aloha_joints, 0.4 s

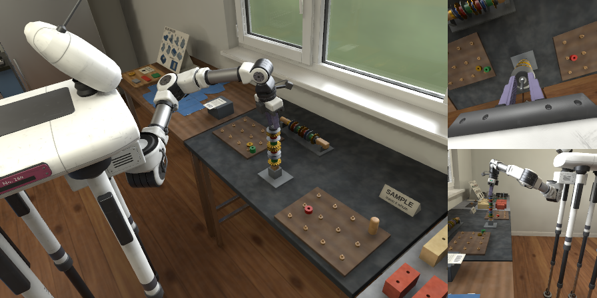R joints -56 109 75 104 76 94 -52, 737 6 266, 17 0 -99, 1 -100 0, 24. Torso joints 680. Base. Camera 167 -838 902, 31 75 -58, 88 -47 -13
[-0.984, 1.895, 1.305, 1.816, 1.325, 1.632, -0.903, 0.22, 0.680, 0.000, 0.000, 0.000]

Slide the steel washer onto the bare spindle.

[-1.033, 1.904, 1.268, 1.887, 1.297, 1.639, -0.940, 0.22, 0.680, 0.000, 0.000, 0.000]
